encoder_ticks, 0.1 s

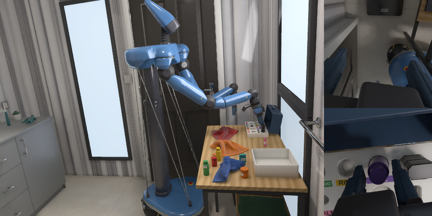R joints -26 43 57 -4 -85 16, 671 50 72, 25 4 -97, 17 -99 0, 42. L joints 32 16 96 0 -112 -32, 458 450 36, 0 0 -100, 0 -100 0, 94. Torso joints 649. Base. Camera 625 -1838 712, -34 91 -25, 94 32 -11
1757,2534,2698,2003,1076,2225,42,2409,2231,3139,2048,773,1687,94,649,0,0,2048

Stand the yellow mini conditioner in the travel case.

1759,2519,2784,2003,1004,2218,42,2409,2231,3140,2048,773,1687,94,649,0,0,2048
